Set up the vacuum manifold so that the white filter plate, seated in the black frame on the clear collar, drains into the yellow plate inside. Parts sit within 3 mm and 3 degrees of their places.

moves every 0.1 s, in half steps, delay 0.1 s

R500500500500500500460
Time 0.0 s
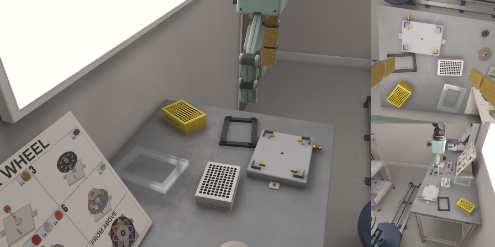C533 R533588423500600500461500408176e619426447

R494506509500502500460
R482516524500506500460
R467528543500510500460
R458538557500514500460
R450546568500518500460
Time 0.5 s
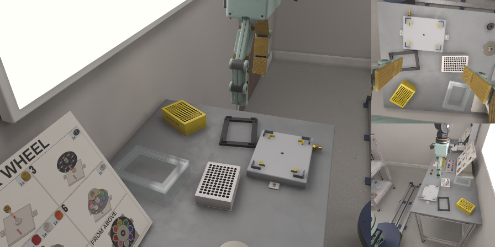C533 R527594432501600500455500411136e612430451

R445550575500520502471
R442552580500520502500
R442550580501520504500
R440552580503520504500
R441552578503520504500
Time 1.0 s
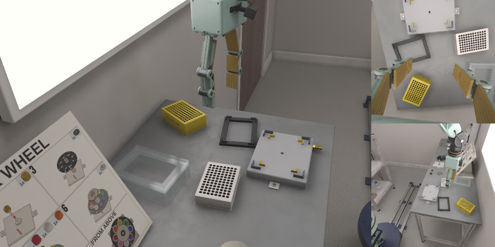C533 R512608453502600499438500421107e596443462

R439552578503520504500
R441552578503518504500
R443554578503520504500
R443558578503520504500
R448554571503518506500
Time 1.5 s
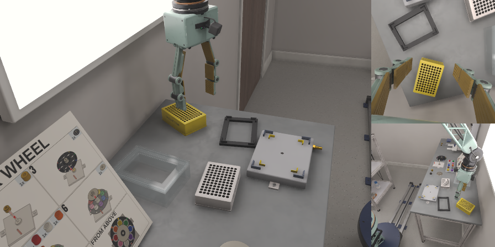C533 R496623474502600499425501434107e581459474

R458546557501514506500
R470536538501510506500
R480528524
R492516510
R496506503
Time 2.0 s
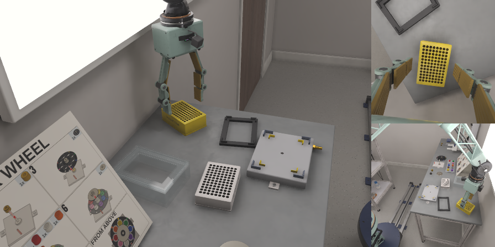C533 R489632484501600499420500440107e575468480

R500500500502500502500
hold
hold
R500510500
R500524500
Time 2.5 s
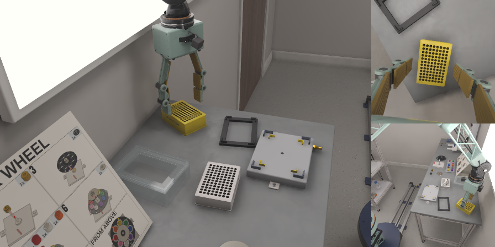C533 R489632484500600500420500440107e575468479

R500534500
R500534500
R500528500
R500520500
R500508500
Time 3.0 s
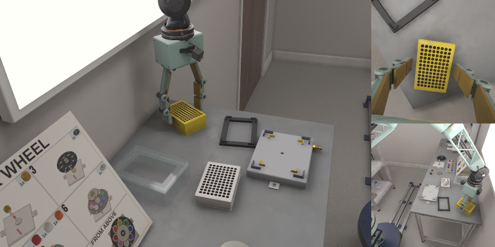C533 R489640484501600500420500440107e572473480

R500502500
hold
hold
R500500500500500500460
R500500500500500500460
R500500500500500500460
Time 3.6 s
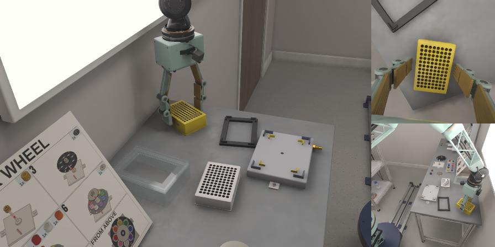C533 R489641484500600500420500440097e572473480

R500500500500500500460
R500500500500500500460
R500500500500500500490
R500498500500500500490
R502486500500502500490
R507472495500506500500
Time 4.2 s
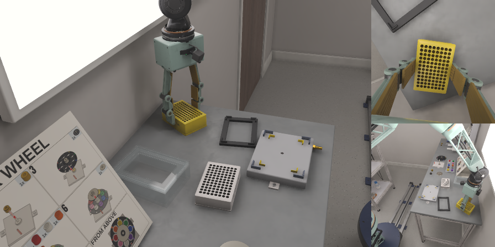C533 R489641484500600500420500440084e572472480

R523462481500514500500
R542462466500522500500
R562464450502530498500
R574470441500534498500
R580478436499536496500
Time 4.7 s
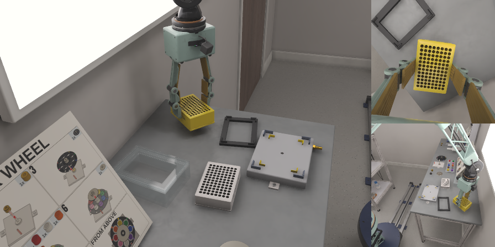C533 R501631474498600500408499461084e582458473

R582480436499536496500
R581484434499534494500
R581486434499534494500
R582488436497536496500
R581490434497536496500
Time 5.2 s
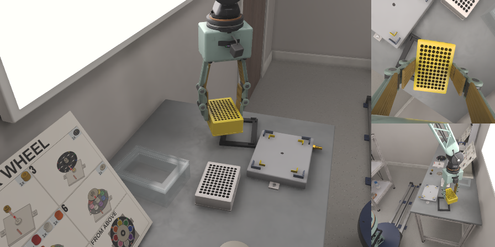C533 R521627458498600501400499491084e593446461

R581492434497536496500
R581494434499536494500
R584498436499536494500
R578502437497534496500
R567510447497528496500
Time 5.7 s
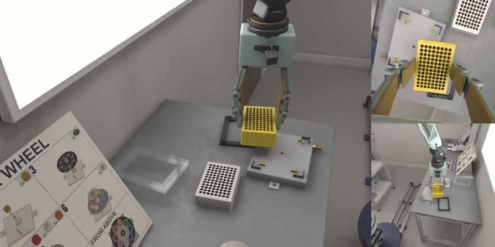C533 R543625440499600501403499525084e603438449

R552516460497522496500
R530522474497512496500
R516520487497504496500
R505512495
hold
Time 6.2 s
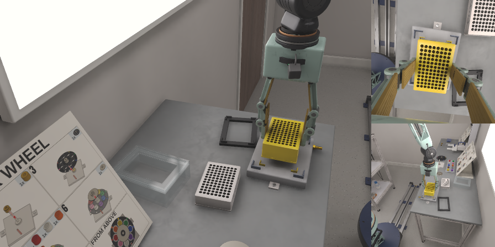C533 R554630432500600500408500538084e603439445

hold
hold
R500510500
R498520498
R498522498
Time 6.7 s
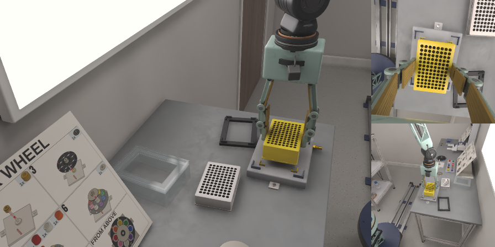C533 R553631432500600500408500538084e601440444

R500514500
R500508500
R500508500
R500506500
hold
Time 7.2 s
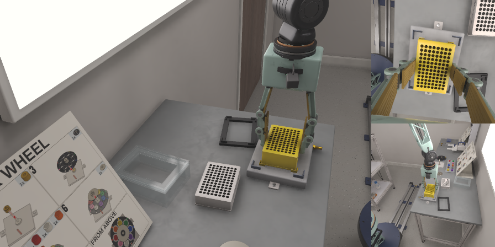C533 R553635432500600500408500538084e600442444

hold
R500502500500502500540
R500502500500502500540
R500502500500500500540
R500500500500500500540
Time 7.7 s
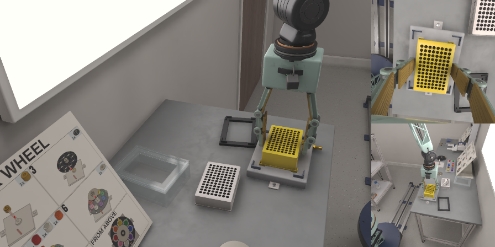C533 R553635432500600500408500539109e599442444

R500500500500500500530
R500500500
hold
hold
R500496500
R500480500500498500500
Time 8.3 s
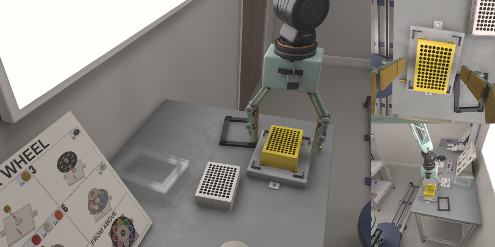C533 R553635432500600500408500539139e600442444

R496464499500494500500
R479456496500484500500
R460462493500474500500
R443474488500468498500
R432484486500466500500
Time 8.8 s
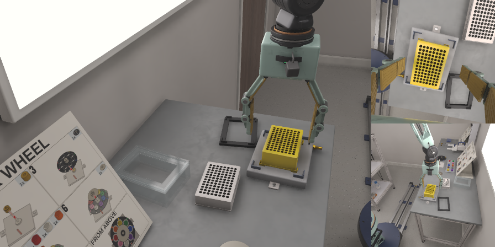C533 R547626431500600500403500524139e603439445

R426494485500464500500
R426498487500464500500
R424502486500464502500
R426504485501464504500
R424502486499466504500
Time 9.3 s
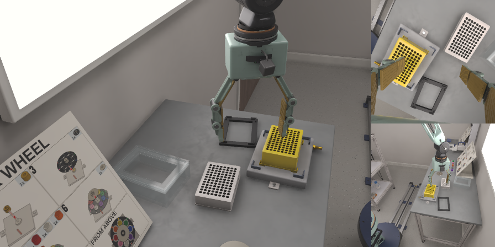C533 R527624427501600500401501490139e595447444

R424502488498466502500
R426502487498466502500
R426504485499466504500
R424504486499464504500
R426502485501464504500
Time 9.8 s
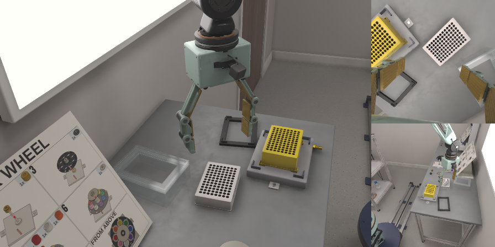C533 R507625423502600500409502458139e586458442

R426504485499466504500
R426502485499466504500
R424504488499466504500
R426504485499464504500
R426506485499464504500
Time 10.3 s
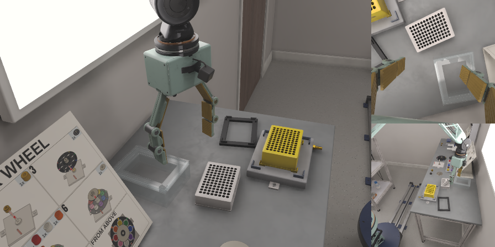C533 R485625419502600500432501427139e576471441

R426508485499466504500
R437512487499472504500
R449514489499478504500
R464516492499488504500
R477518496499496504500
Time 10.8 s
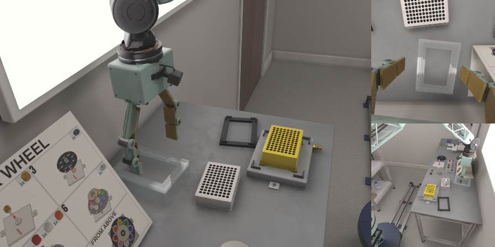C533 R470627416502600500451501413139e568485439

hold
hold
hold
R500500500500500502500
R498504498
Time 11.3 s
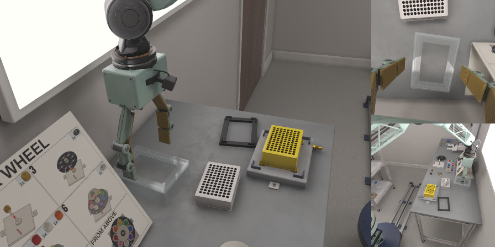C533 R468629416500600500451500413139e568486439

R500516498
R500534500
R500540500
R500538500
R500526500
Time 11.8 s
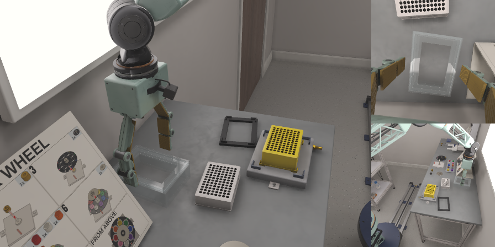C533 R468636416500600500451500413139e566490438

R500516500
R500506500
hold
hold
R500500500500500500460
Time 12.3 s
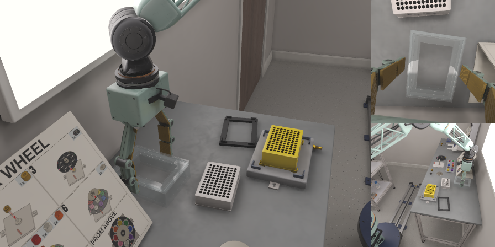C533 R468639415500600500451500413139e565491438

R500500500500500500460
R500500500500500500460
R500500500500500500460
R500500500500500500490
R500500500500500500490
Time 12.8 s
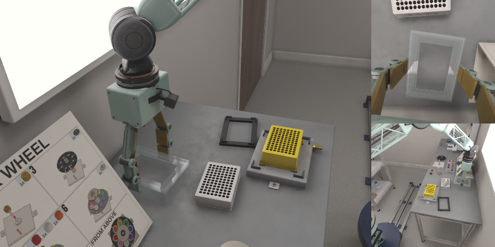C533 R468639415500600500451500413116e565491438

R500498500500500500490
R500488500
R502472502
R513450502
R523434504500504500500
R540436507500518498500
R551446511502530498500
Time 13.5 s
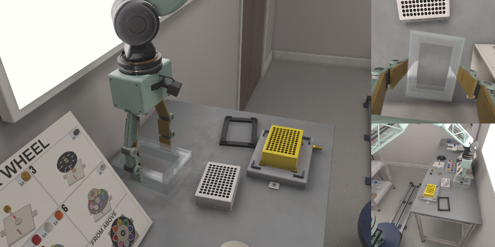C533 R472629416499600500449499414116e571479440

R559460513502534498500
R565466512501534496500
R568472514499534496500
R570478513499536496500
R572482513501536496500
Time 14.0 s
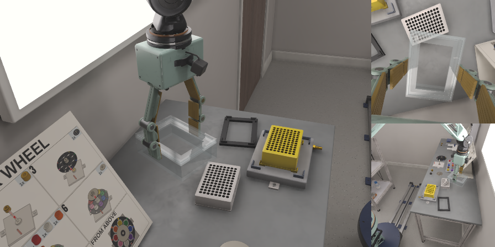C533 R489619419498600500424498435116e583461442

R572486513501534496500
R572488515501534496500
R572488515499534496500
R572490513499534496500
R572490515501536496500
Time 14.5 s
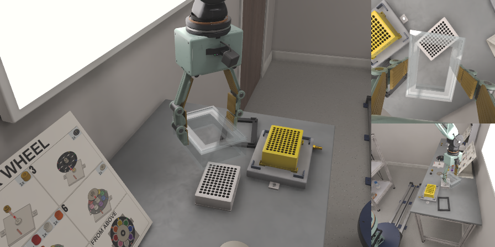C533 R510616423498600500405498468116e593448444

R572492515501536496500
R572492515501534496500
R572494513499534496500
R572494513499534496500
R572496513501534496500
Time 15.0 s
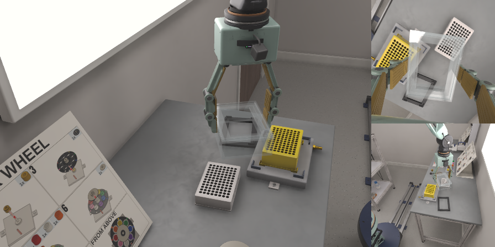C533 R530615427498600500400498501116e603438446

R572498515501534496500
R572502513499534496500
R572504513499534496500
R559508511501530496500
R547512510501522496500
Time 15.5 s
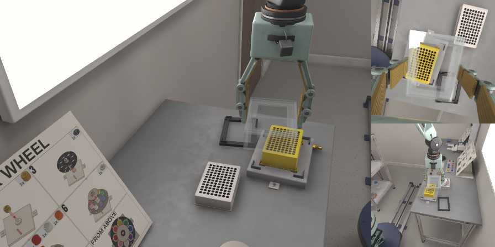C533 R547616430498600499405499531116e611432447

R530518507502512498500
R517518503
R508512500500500498500
hold
hold
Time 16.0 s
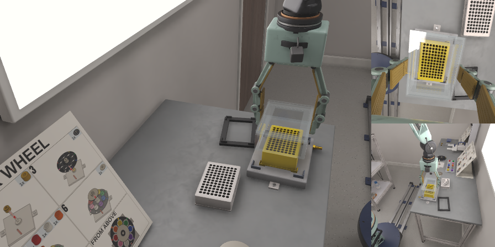C533 R553620432500600500408500538116e610433446

hold
R500520500
R500540500
R498550498
R500542500
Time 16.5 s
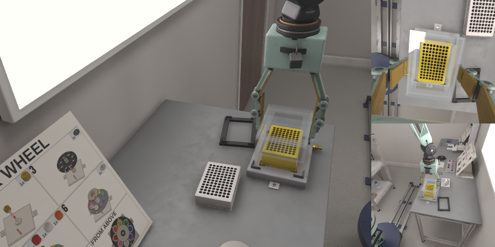C533 R553626432501600500408501538116e605438445

R500530500
R502518500
R502510500
R500508500
R500504500
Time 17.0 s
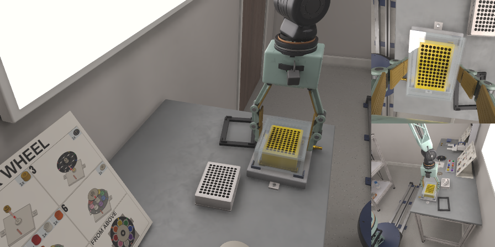C533 R553633432500600500408500538116e601441444

hold
hold
R500502500500500500512
hold
hold
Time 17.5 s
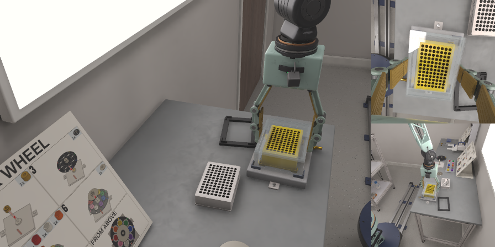C533 R553633432500600500408500538123e601441444

hold
hold
hold
R500490500
R500472500
R498448502
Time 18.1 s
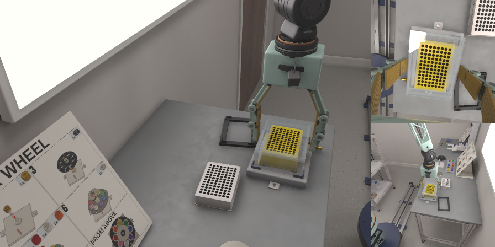C533 R553631432500600500408500538128e602440444

R497430507500498500500
R488424523500494498500
R476430543500492498500
R462452566500494498500
R456476579502494498500
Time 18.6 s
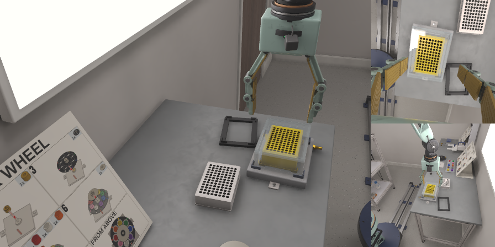C533 R548613440499600499406500534128e612430453

R451498586502492500500
R449512587502492500500
R453526586502492502500
R456544579502494502500
R463560566502494502500
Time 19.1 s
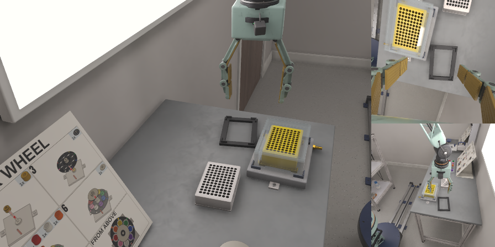C533 R536617463501600498404501527128e603436467

R471578552504492501500
R480582534505494503500
R490576520503496504500
R496560509503496504500
R499542504
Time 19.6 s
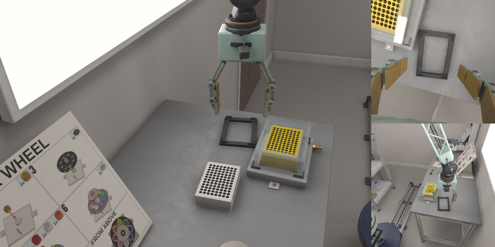C533 R531636471501600499402501522128e589449472

R500524500
hold
hold
hold
hold
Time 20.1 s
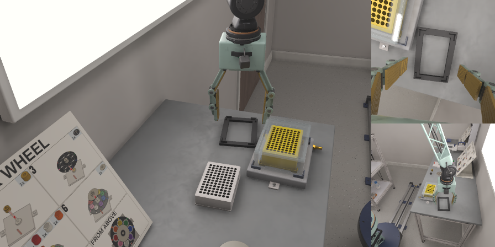C533 R531639471500600500402500522128e588451471

R500516500
R500530500
R500532500
R500520500
hold
